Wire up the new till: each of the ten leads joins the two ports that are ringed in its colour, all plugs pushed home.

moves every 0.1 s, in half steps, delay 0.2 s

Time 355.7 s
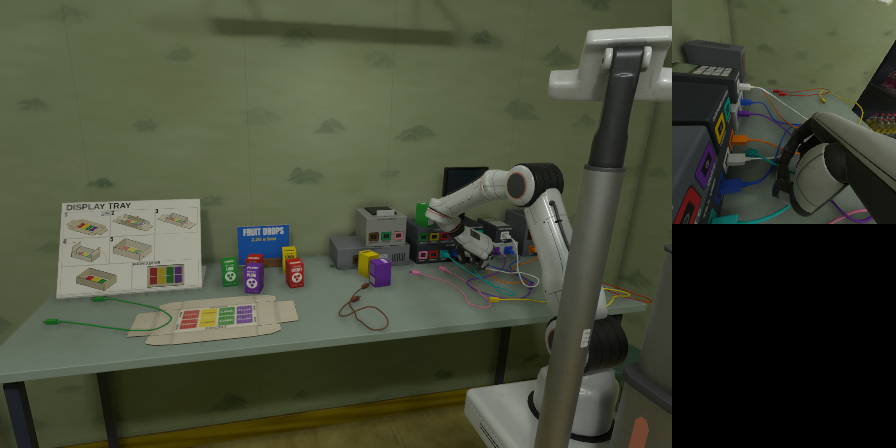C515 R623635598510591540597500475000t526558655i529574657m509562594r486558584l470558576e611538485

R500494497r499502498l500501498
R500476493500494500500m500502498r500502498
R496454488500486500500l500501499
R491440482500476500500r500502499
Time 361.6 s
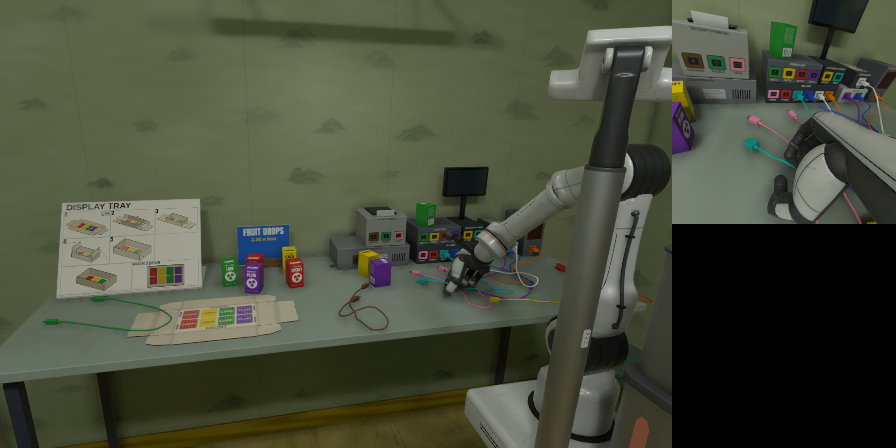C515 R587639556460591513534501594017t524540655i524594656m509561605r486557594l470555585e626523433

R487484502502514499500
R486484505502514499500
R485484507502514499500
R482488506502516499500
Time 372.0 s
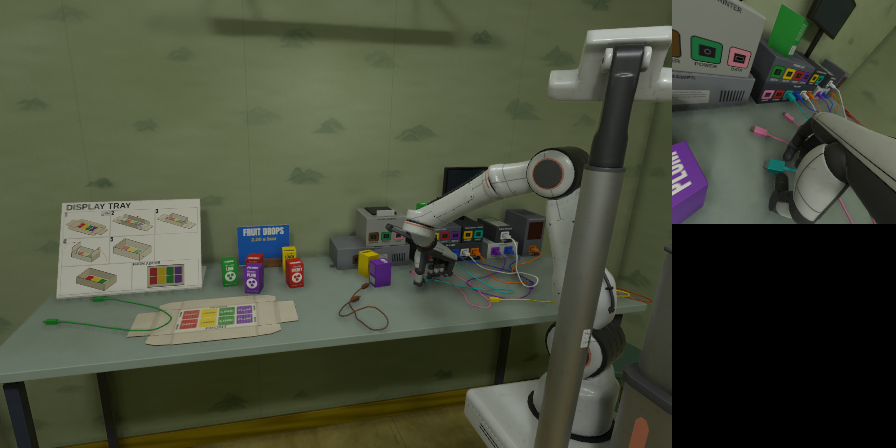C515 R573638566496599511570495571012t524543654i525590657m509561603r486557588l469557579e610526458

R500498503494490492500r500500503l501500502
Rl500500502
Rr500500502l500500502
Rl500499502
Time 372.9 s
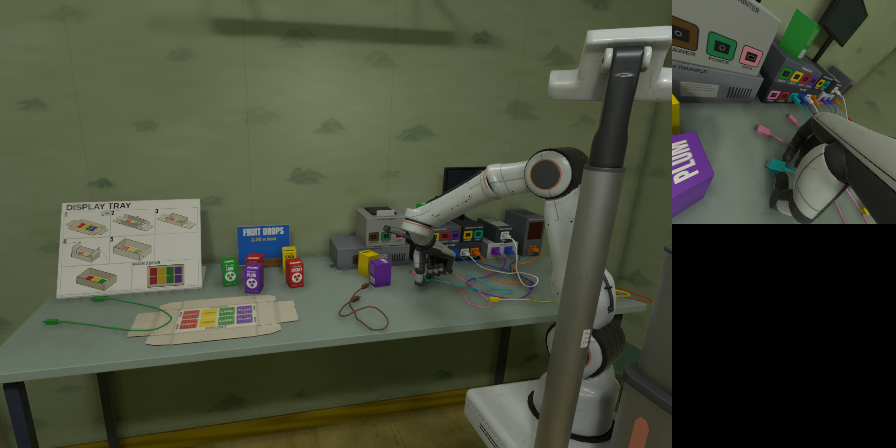C515 R573638566500600507565495576008t524545655i525588657m509561605r486557594l469555584e609527459

Rt501508496i502491495m500501498r499501498l501500499
Rt502518491i503482490m500500496r500500496l501501496
Rt503525488i504477487m500500495r500500496
Rt503523488m500500495r500500496l501501496
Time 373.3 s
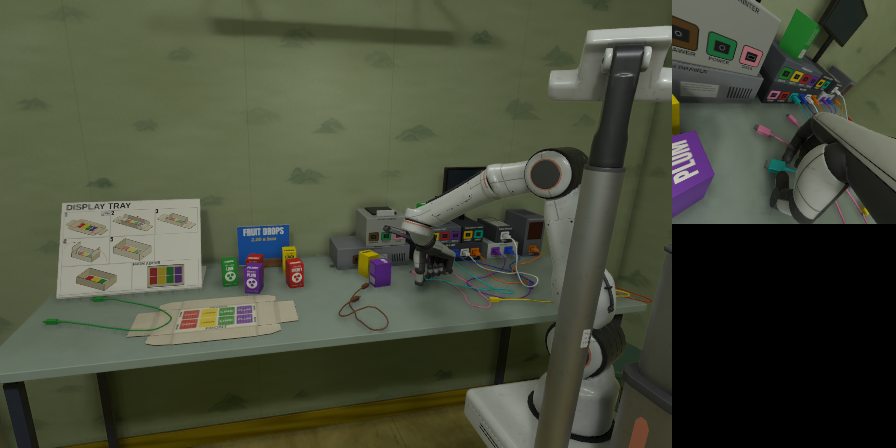C515 R573638566500600507565495576004t524548654i526584656m509562603r486557593l470555584e609527459

Rt503525488i504477487m500500495r500500496l501501497
Ri500476486m500500496r500500496l501501497
Rm500500496r500501496l500501497
Rm500500496r500501496l500501497
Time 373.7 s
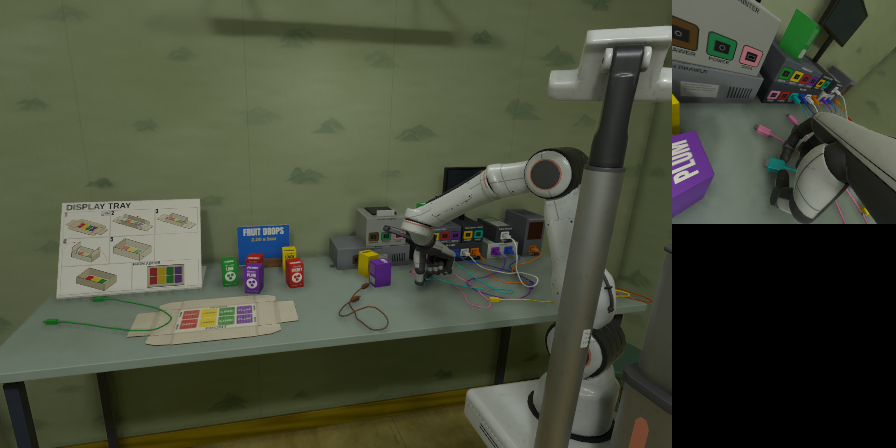C515 R573638566500600507565495576003t525549654i530584656m509562598r486557588l470557579e609527459

Rt505524487m500500496r499501496l500501497
Rm500501496r499501496l500501497
R502494499
R507476500501502502500
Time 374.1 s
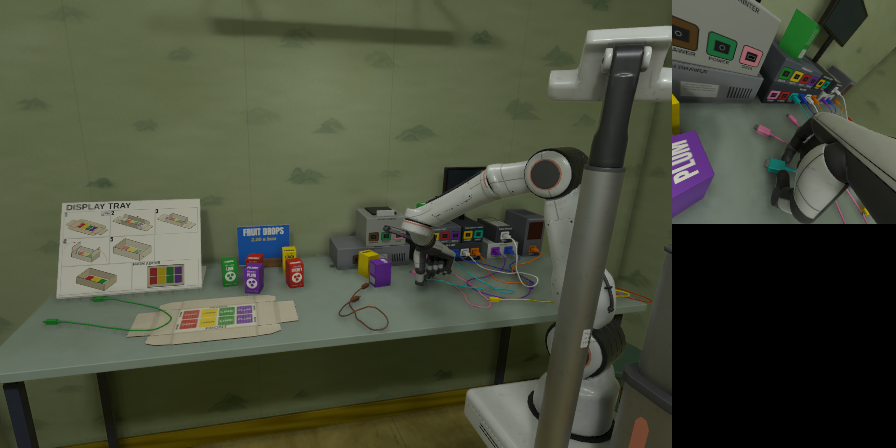C515 R573638566500600507565495576003t524549654i526584656m509562592r486558582l470558575e609527459

R514456502504506505500m500501499r500502499l500501499
R529438508507514512500
R545430513511520517500
R556430518513522520500i504477486r499502499
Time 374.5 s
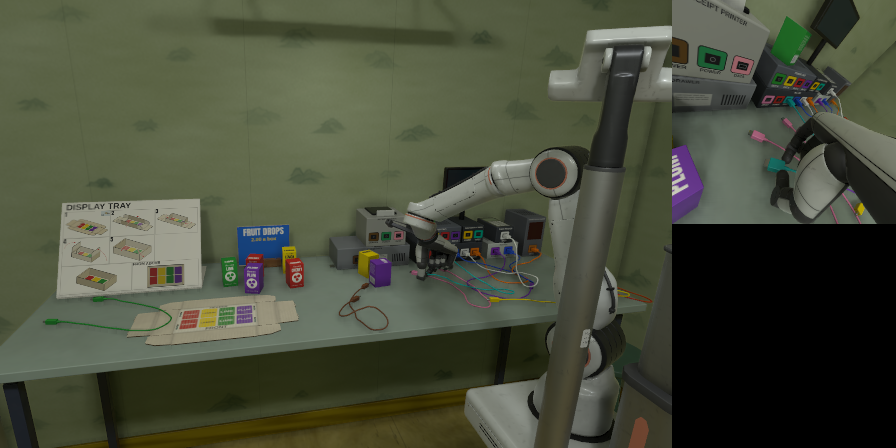C515 R574634567499600508567495574003t524549654i526584656m509563590r486559580l469559573e611526457

R563438523515524519500
R570450530512526513500
R578460533509526508500
R582468538509524506500
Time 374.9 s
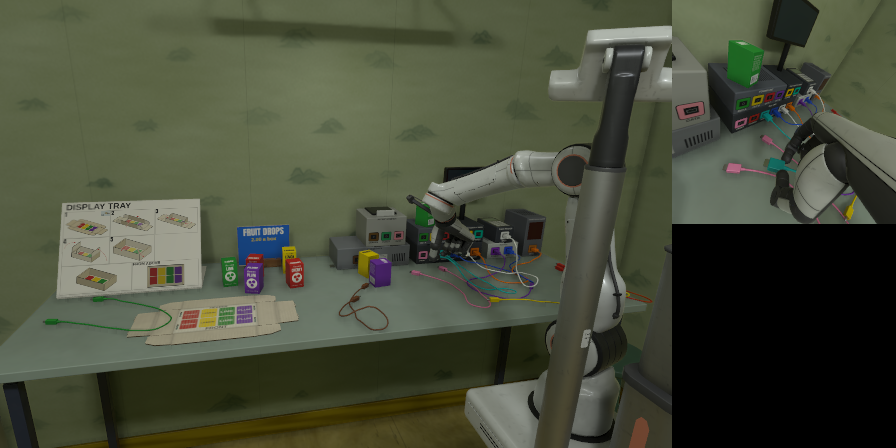C515 R586618572486597520580499560004t525549654i527584656m509564589r485561579l469560572e618524450

R583472540508524504500
R582472538507524502500
R583474540508526501500
R581478541508524501500
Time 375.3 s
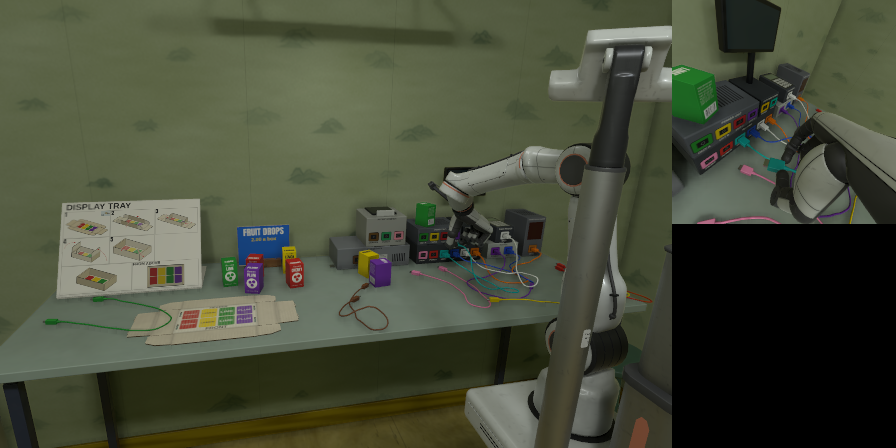C515 R604611582485595528589501545004t525549654i527584656m509564589r485561579l469560572e621524450

R583484543508524501500
R582496545508522501500
R579508548508520501500
R572514548508518501500
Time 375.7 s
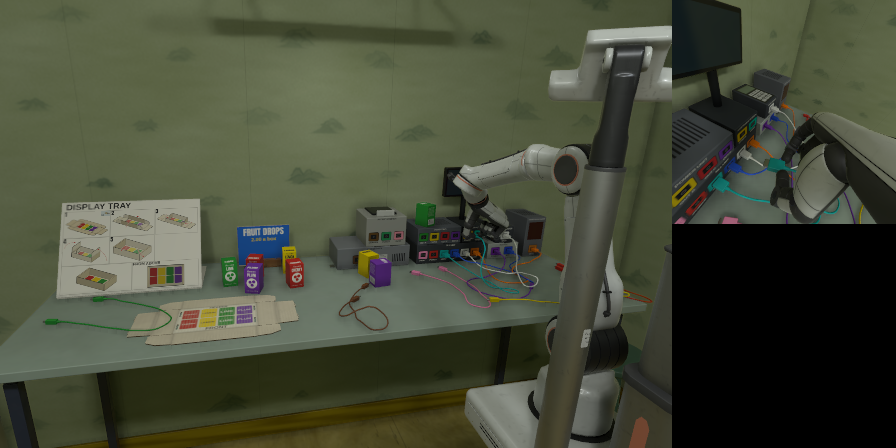C515 R620607590488593535595501530004t525549654i527584656m509564589r485561579l469560572e621524455

R564516547507516500500
R544522544506512498500
R524528542504508499500
R508526534
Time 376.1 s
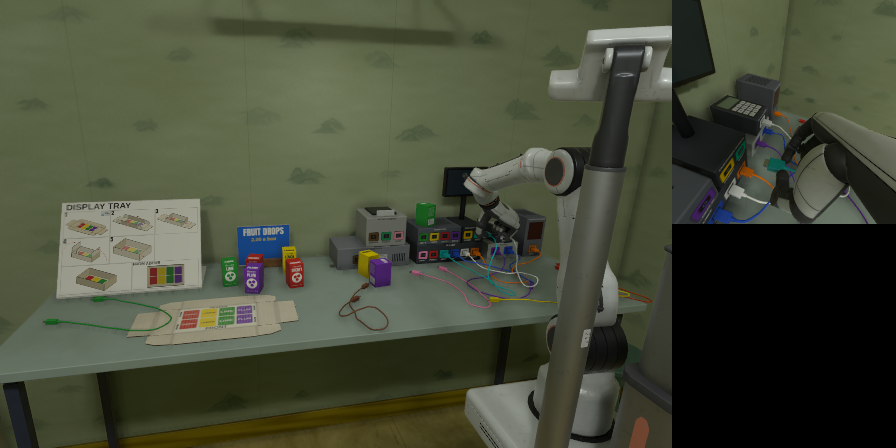C515 R637610602492591541599502516004t525549654i527584656m509564589r485561579l469560572e622527465

R499520526
R497510515
R496502508
hold
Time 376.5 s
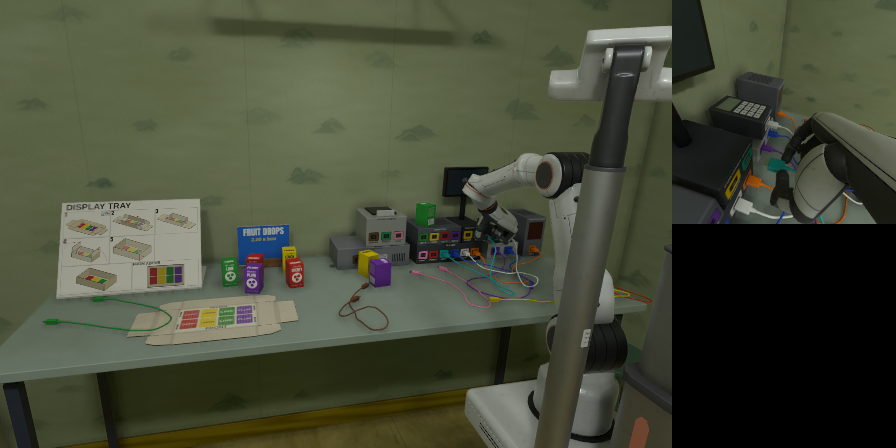C515 R639615610493591542599502514004t525549654i527584656m509564589r485561579l469560572e622530474

R498498501502500499500
hold
hold
Rt505525487
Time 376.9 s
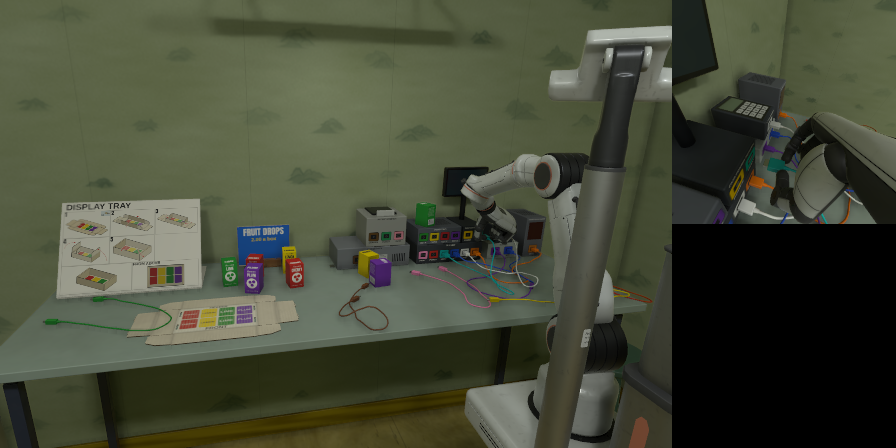C515 R638615611493590542599501514004t525549654i527584656m509564589r485561579l469560572e621531475

hold
R502498499
hold
hold
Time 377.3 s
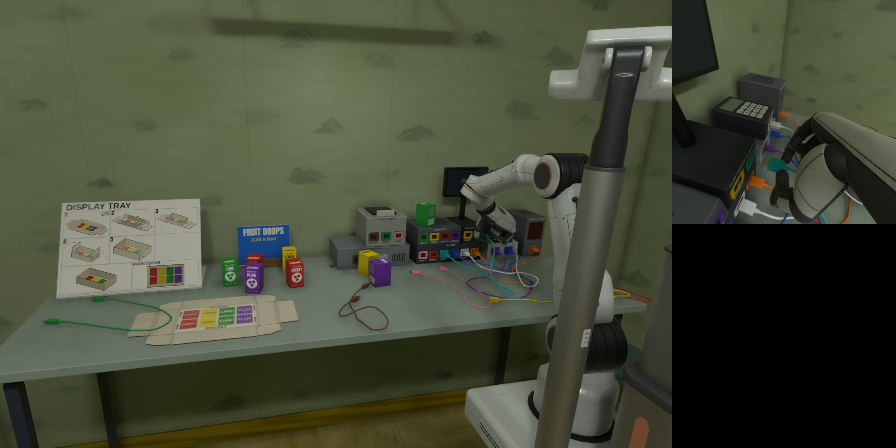C515 R638615611493590543599501514004t525549654i527584656m509564589r485561579l469560572e621531475

hold
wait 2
R498500507501500502500
R495502516
R495502519
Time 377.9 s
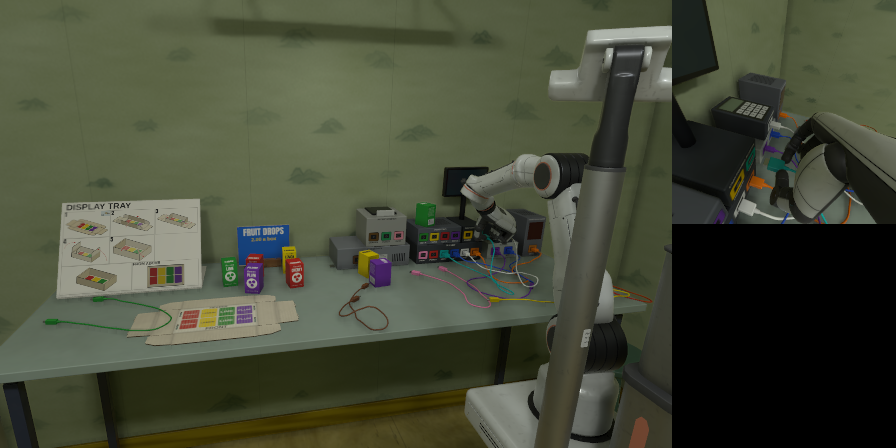C515 R638615611493590543599501514004t525549654i527584656m509564589r485561579l469560572e621531475

R495498516
R498496514503500500500
R498496511
R499498508
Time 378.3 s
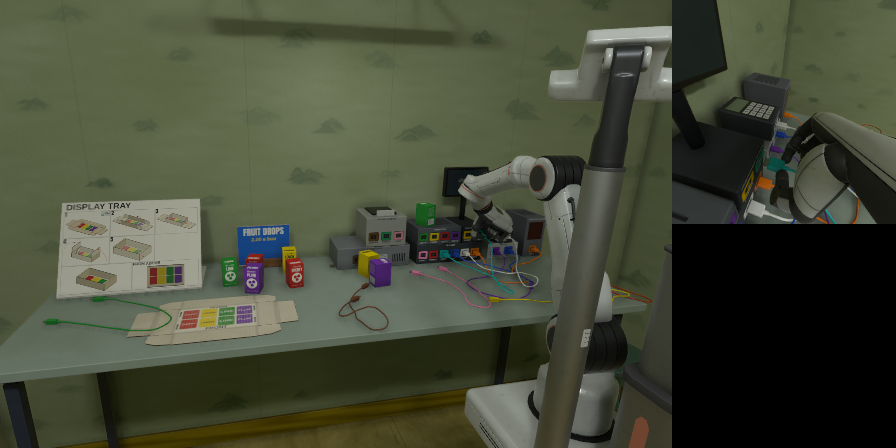C515 R637616615493590543599501514004t525549654i527584656m509564589r485561579l469560572e621533478

R499498508
R499498506
hold
R498498504500500500500
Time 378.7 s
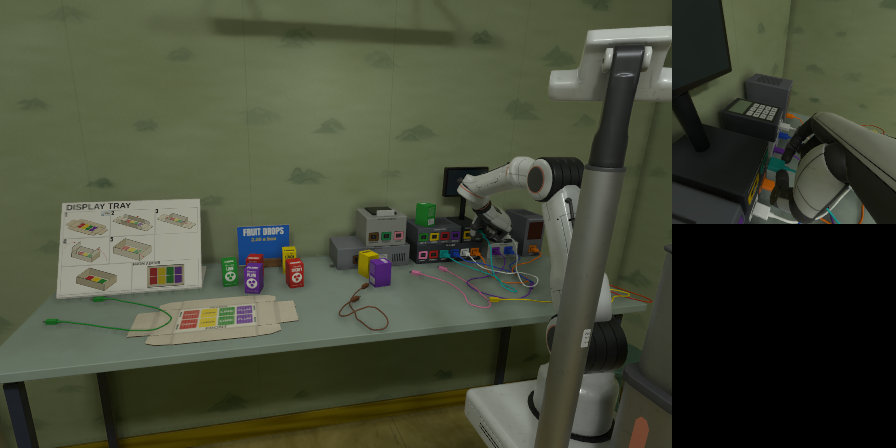C515 R637616617493590544599501513004t525549654i527584656m509564589r485561579l469560572e621534480

hold
hold
R499496506
hold
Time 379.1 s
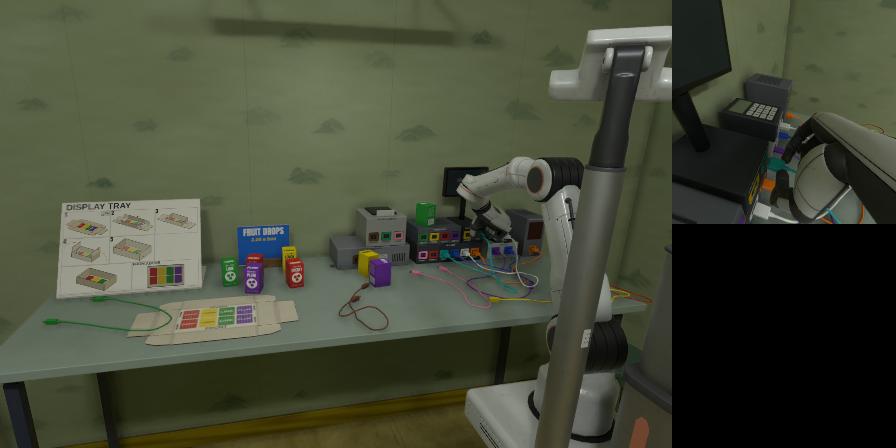C515 R637616617493590544599502513004t525549654i527584656m509564589r485561579l469560572e621534481

hold
R500496500
R500496497
R500496497500496500500
R500496497500494500500
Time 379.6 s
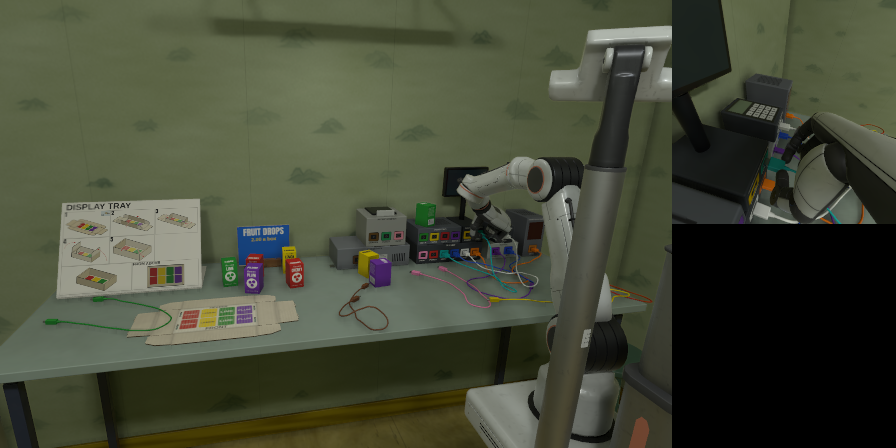C515 R637616617493590544599502513004t525549654i527584656m509564589r485561579l469560572e621534480

R500496497500494500500
R499496498
hold
R498496501
